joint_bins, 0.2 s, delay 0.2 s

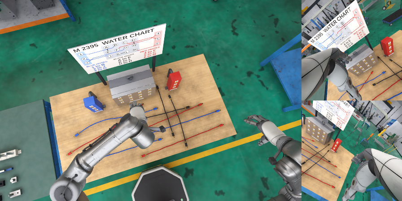R joints -5 83 52 124 92 -100 28, 419 -539 493, 0 0 -100, 100 0 0, 104, tips 9 -10 133, 25 112 135, 7 113 135, -11 113 131. L joints 105 35 -69 80 -107 87 -113, 656 -48 460, 0 0 -100, -100 0 0, 104, tips 9 10 133, 25 -112 135, 7 -113 135, -11 -113 131. Torso joints 805. Base. Camera 509 -47 1350, 23 -8 -97, -30 -95 1

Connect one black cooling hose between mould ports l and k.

128 129 128 128 128 128 129 255 128 128 128 128 128 128 128 128 128 128 128 128 128 129 128 128 128 128 128 255 128 128 128 128 128 128 128 128 128 128 128 128 128 128 128 128
